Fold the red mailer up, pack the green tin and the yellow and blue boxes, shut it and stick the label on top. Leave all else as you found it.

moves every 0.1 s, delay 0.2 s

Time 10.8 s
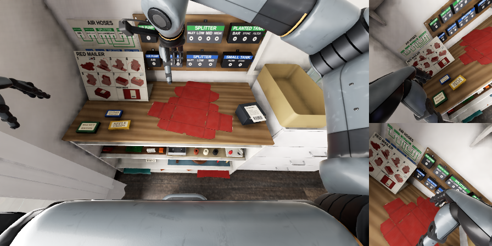C554 R486559356500600499501501600096t517487622i529606623m506607625r482607621e573523313 L379567319499600500498500400096t517513622i529394623m506393625r482393621e375568219 E500555

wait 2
Lt517491502i501493497m500497500
Lt548462497i502482491m500484497r499493497
Lt559432480i503470480m500471491r498480491
Lt538412460i503472478m500464482r497474486
Lt497418455m500472481r497474482
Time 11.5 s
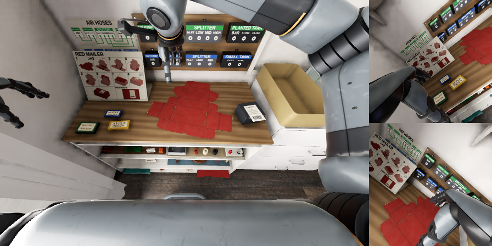C554 R486559356500600499501501600096t517487622i529606623m506607625r482607621e573523313 L379567319499600500498500400093t551492623i530382618m506383623r482389619e375568219 E500555

Lt479448470i501494493r498486489
Lt484480489i500497496m500494494r499491491
Lt492497502i500502502m500507506r500497497
Lt495507510i499510509m500549523r502524515
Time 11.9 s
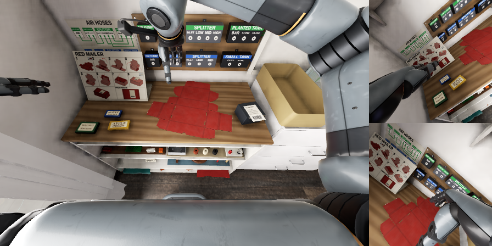C554 R486559356500600499501501600096t517487622i529606623m506607625r482607621e573523313 L379567319499600500498500400030t566401576i533360599m506349604r479361602e375568219 E500555

Lt488514515i497524519m500597504r507578515
Lt479518515i497526518m500597456r509600476
Lt478516509i498519512m500559443r505573442
Lt486510505i499510505m500515458
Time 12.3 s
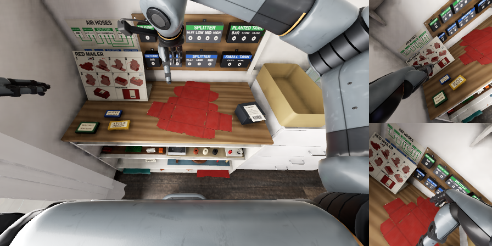C554 R486559356500600499501501600096t517487622i529606623m506607625r482607621e573523313 L379567319499600500498500400000t551412590i531380615m506445608r486435613e375568219 E500555

Lt494505502
Lt497502500m500500494
Lt498501500r500499498
R499501499499500501500 Lt499501501
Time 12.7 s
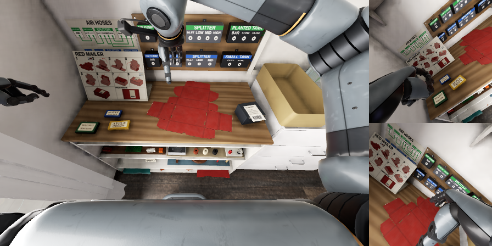C554 R486559356500600499501501600096t517487622i529606623m506607625r482607621e573523313 L379567319499600500498500400000t537422595i530390620m506460566r487463560e375568219 E500555

R495504497498500504500 Lt499500500
R489508493495501509500
R482511489492502514500e502510502
R477514486489503518500e503512502
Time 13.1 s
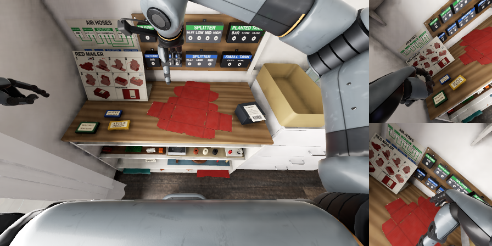C554 R484561355496600497501503600096t517487622i529606623m506607625r482607621e573525314 L379567319499600500498500400000t535423595i530390620m506460564r487462559e375568219 E500555

R473514482486505522500e505518502
R469512478482507527500e505522502
R465507475477509531500e505528502
R464500473472512534500e506531501
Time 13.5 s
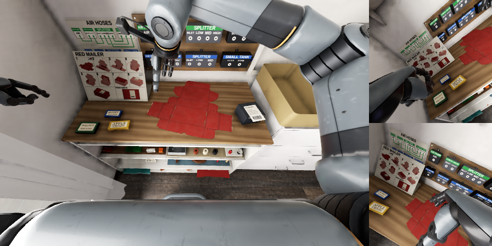C554 R472566347466592480503522598096t517487622i529606623m506607625r482607621e575532315 L379568319499600500498500400000t535423595i530390620m506460564r487462559e375568219 E500555

R465492473466516536500e507531500
R468482477461518537500e509534497
R474471485455520539500e508538495
R482461496450522540500e510540492
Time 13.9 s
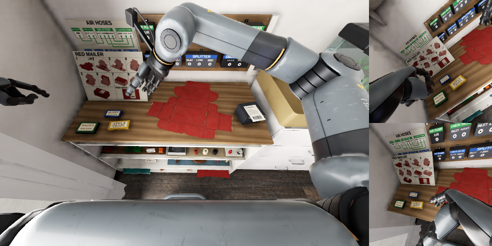C554 R454563335421547460500564577096t517487622i529606623m506607625r482607621e577546314 L379568319499600500498500400000t535423595i530390620m506460564r487462559e375568219 E500555

R493455509445523540500e510539490
R506452525442523540500e509538488
R520455540439523541500e510537485
R534464553437523541500e510536483
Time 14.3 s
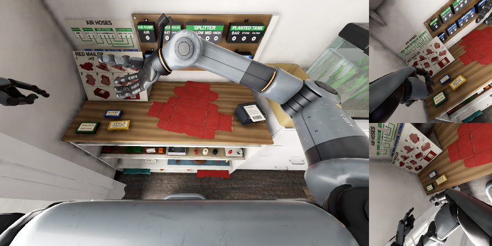C554 R448543337406469486467593518096t517487622i529606623m506607625r482607621e581561311 L379567319499600500498500400000t535423595i530390620m506460564r487462559e375568219 E500555

R548477563436523542500e510535481
R559494568437522542500
R567514570437522543500
R572533565439523543500
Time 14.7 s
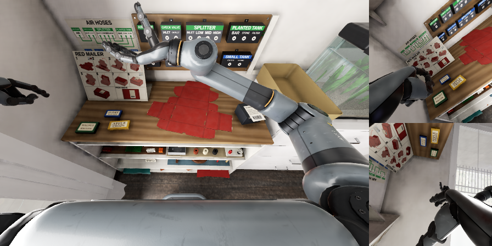C554 R470529368454447571412533467096t517487622i529606623m506607625r482607621e586575303 L379567319499600500498500400000t535423595i530390620m506460564r487462559e375568219 E500555

R573549555442523541500
R572561543446524539500
R570569530450526536500
R566572516454527533500e505520477
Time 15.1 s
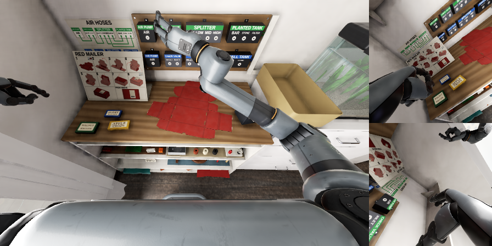C554 R499547391496505600407462498096t517487622i529606623m506607625r482607621e589586293 L379567319499600500498500400000t535423595i530390620m506460564r487462559e375568219 E500555

R562571504458528530500e506516479
R557567495462528526500e505514481
R551562487466527522500e504512482
R546555481469526519500e504510483
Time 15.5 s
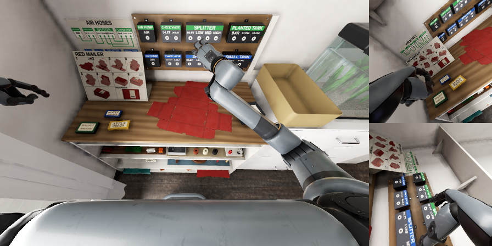C554 R530584394513573567452446569096t517487622i529606623m506607625r482607621e592594284 L379567319499600500498500400000t535423595i530390620m506460564r487462559e375568219 E500555

R540548477473524515500e503508485
R534541475476522512500e503506487
R529534476480520509500e503505489
R524528477483517507500e502504491
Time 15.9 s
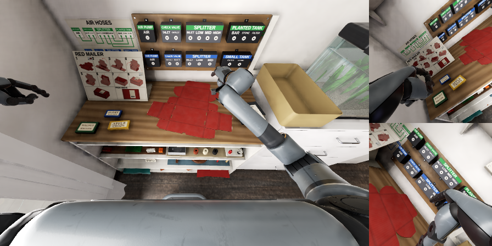C554 R546605385509595531489470595096t517487622i529606623m506607625r482607621e593598276 L379567319499600500498500400000t535423595i530390620m506460564r487462559e375568219 E500555

R519521480486514506500e502503493
R515516484489511504500
R510511488492507502500
R505506493495504501500
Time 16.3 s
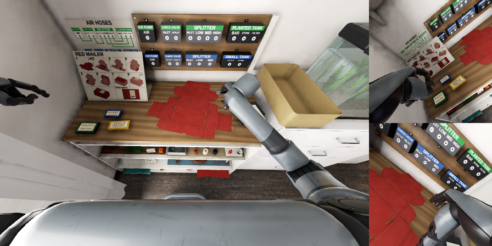C554 R555616374501600507514493599096t517487622i529606623m506607625r482607621e594599272 L379567319499600500498500400000t535423595i530390620m506460564r487462559e375568219 E500555

R503502497498502500500
hold
hold
hold
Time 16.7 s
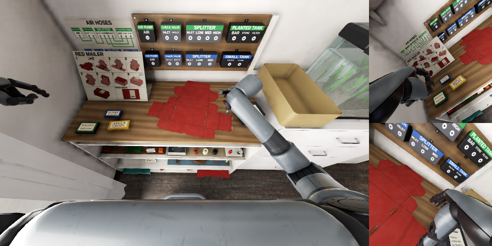C554 R558619371500600500520500598096t517487622i529606623m506607625r482607621e594600272 L379567319499600500498500400000t535423595i530390620m506460564r487462559e375568219 E500555

Rt502501501i500501499
Rt527518503i501510496m500506499r500502499
Rt554547493i502519490m500519496r499511496
Rt557575474i504531478m500533488r498524488
Rt526589456i503527478m500532484r497528484
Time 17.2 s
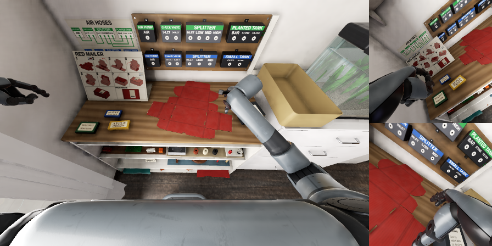C554 R558619371500600500520500598095t545504624i530616619m506615624r482610620e594600272 L379567319499600500498500400000t535423595i530390620m506460564r487462559e375568219 E500555

Rt491572459m500521486r498519487
Rm500510491r499510492
Rt485515492i500500499m500505495r499505495
Rt493501504i499494506m500486510r500498502
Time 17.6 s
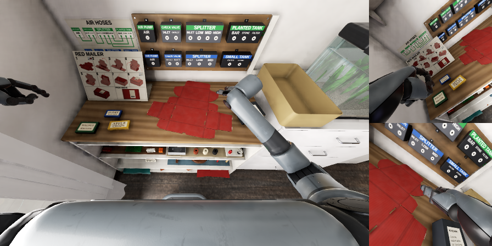C554 R558619371500600500520500598032t568596577i533642598m506647607r479638604e594600272 L379567319499600500498500400000t535423595i530390620m506460564r487462559e375568219 E500555

Rt492491512i498487512m500437520r504464518
Rt485484516i497476519m500399490r508414506
Rt476482513i498479515m500413448r508405463
Rt481488508r504439439
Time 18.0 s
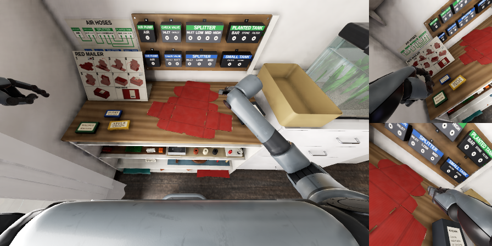C554 R558619371500600500520500598000t556592587i532629610m506584624r483598621e594600272 L379567319499600500498500400000t535423595i530390620m506460564r487462559e375568219 E500555

Rt488493502i499490505m500491469
Rt496496501
Rt498497501m500501495r500501495
Rt499499500m500501496 L505504505
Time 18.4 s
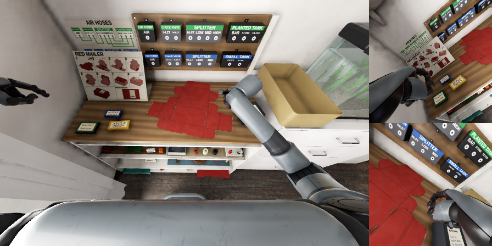C554 R558619371500600500520500598000t536579594i530611620m506539569r487537561e594600272 L379567319499600500498500400000t535423595i530390620m506460564r487462559e375568219 E500555

Rt499499500 L516515516500502500500
L526524526500503500500
R500500501 L529527530500503500500
L529527531500503500500
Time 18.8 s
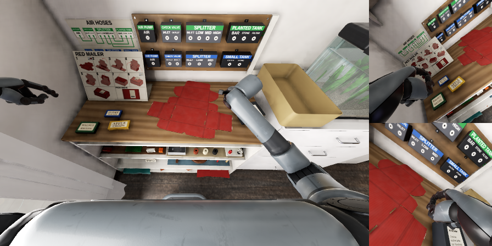C554 R558619371500600500520500598000t535577594i530610621m506540565r487538559e594600272 L385573326499600500496500400000t535423595i530390620m506460564r487462559e374566222 E500555

L529527530501503500500
L529527529501503500500
L529527529501503500500e493477525
L530527530501503500500
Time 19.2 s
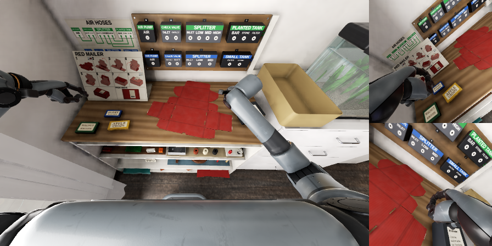C554 R558619371500600500520500598000t535577594i530610621m506540565r487538559e594600272 L398585339499600499491499400000t535423595i530390620m506460564r487462559e370560231 E500555

L531528531501503499500
L529526530501503499500
L524523526501503500500e500494534
Re500501499 L522522525e503528531
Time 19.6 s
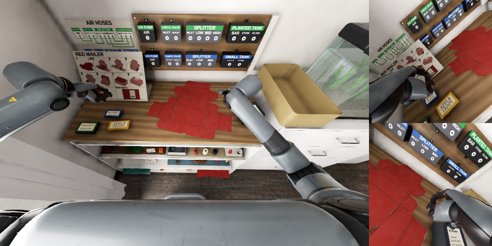C554 R557619371500600500520500598000t535577594i530610621m506540565r487538559e594600272 L411597351499600499486499401000t535423595i530390620m506460564r487462559e369546246 E500555

L526524527501503499500e507546534
L529527529501504499500e512546535
L531528530501504500500e517541537
L532527530501503500500
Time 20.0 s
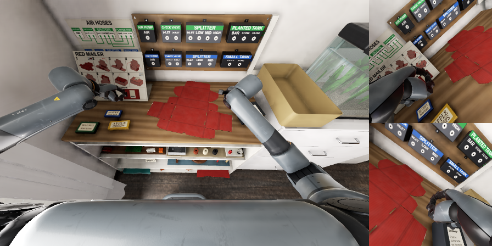C554 R558619371500600500520500598000t535577594i530610621m506540565r487538559e594600272 L422608363500600499482499402000t535423595i530390620m506460564r487462559e372561261 E500555

L533527530501503500500
L531527530501504500500
L530528530501504500500
R500501500 L530528530501503500500
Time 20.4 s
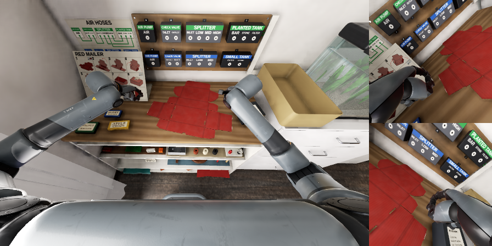C554 R557619371500600500520500598000t535577594i530610621m506540565r487538559e594600272 L437621378500600499477499403000t535423595i530390620m506460564r487462559e382575276 E500555

R500517500 L531527530501503500500
R500538500 L530527530501503500500
R500546500 L528527528501503500500
R500544500 L526527525501503500500
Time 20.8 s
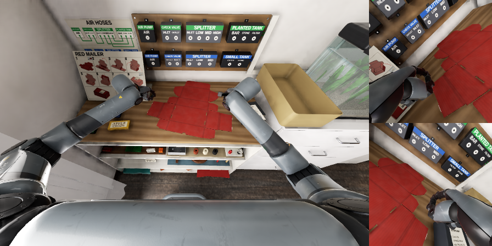C554 R557630371500600500520500598000t535577595i530610621m506540565r487538559e593602270 L450633391500600499472499404000t535423595i530390620m506460564r487462559e395583289 E500555

R500534500e498504493 L518524517
R500525499 L509521509501501500500
R500520499 L503520503
R500518499 L501518500
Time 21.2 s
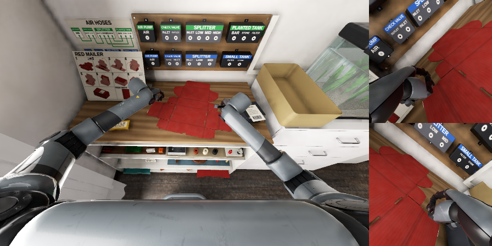C554 R557643371500600500520500598000t535577595i530610621m506540565r487538559e591604266 L456643397500600499470499405000t535423595i530390620m506460564r487462559e406586295 E500555

R500512500 L500513500
R500505500
hold
hold
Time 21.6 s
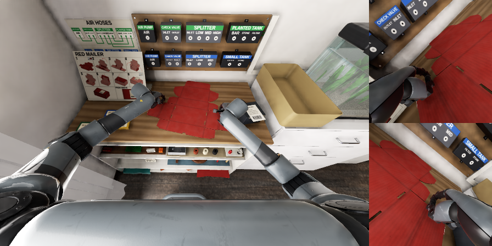C554 R558648371500600500520500598000t535577595i530610621m506540565r487538559e590605265 L456648397500600500470500405000t535423595i530390620m506460564r487462559e408588295 E500555

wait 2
R500500500
R500501500 L500502500
R500503500 L500503499
R500503500 L500504499
R500503500 L500503500
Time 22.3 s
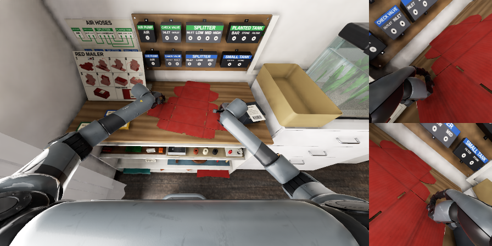C554 R557648371500600500520500598000t535577595i530610621m506540565r487538559e590605265 L456649397500600500470500405000t535423595i530390620m506460564r487462559e408589295 E500555

R500503500 L500503500
R500503500 L500503500
hold
hold
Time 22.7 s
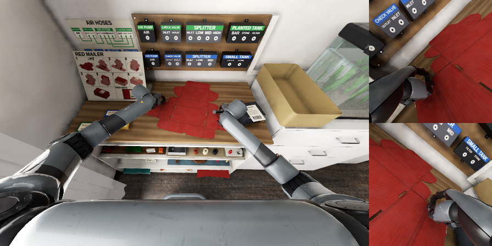C554 R557650371500600500520500598000t535577595i530610621m506540565r487538559e590606265 L456650397500600500470500405000t535423595i530390620m506460564r487462559e409589295 E500555

hold
R500501500 L500501500
R500502500 L500502500
R500503500 L500503500
R500503500 L500504500
